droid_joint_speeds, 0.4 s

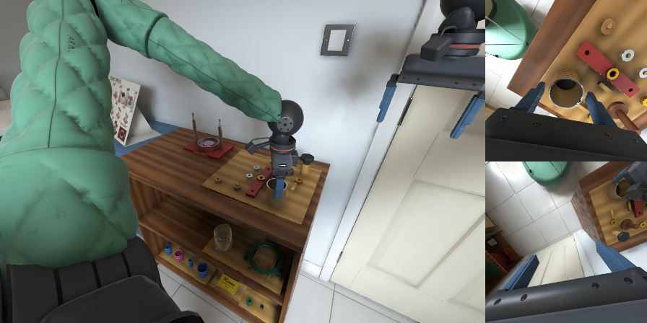R joints 114 24 -86 104 -65 98 -97, 639 62 1110, 0 0 -100, 0 100 0, 110. L joints -28 129 24 135 110 -60 5, 541 303 878, 0 0 -100, 79 62 0, 78. Torso joints 480. Camera 127 63 1260, 62 57 -54, 68 -74 0

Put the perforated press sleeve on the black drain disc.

[0.00, 0.00, 0.00, 0.00, 0.00, 0.00, 0.00, 0.00, -0.01, 0.00, 0.00, 0.00, -0.01, 0.01, 0.01, 0.29, 0.000]
